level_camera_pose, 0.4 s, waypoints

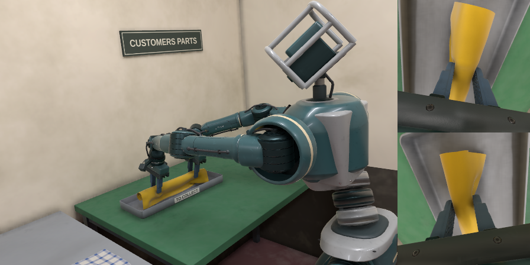R -77 511 1436, -16 97 17, 66 24 -71, 30. L -231 510 1292, -16 97 16, -67 -23 71, 30. Base. Camera 571, -2 22 98, 100 10 0
R481628609484597517566524429030 L442627573484597516433477571030 B500500500

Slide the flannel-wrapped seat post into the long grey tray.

R484635606488598513568518428000 L445634570488599511432483572020
